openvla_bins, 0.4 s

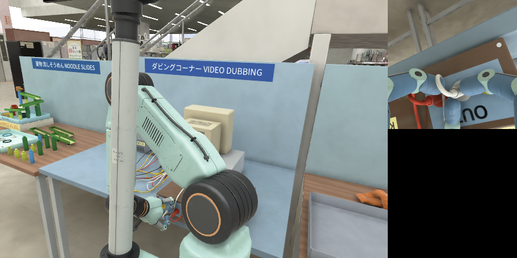R -103 329 904, 46 40 79, -21 -82 53, 19, tips 0 -18 132, 15 9 132, -15 8 132. Base. Camera 622, 4 -96 -29

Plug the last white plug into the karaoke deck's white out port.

128 128 128 128 128 128 0 128 131 127 125 126 127 131 126 127 128 128 128
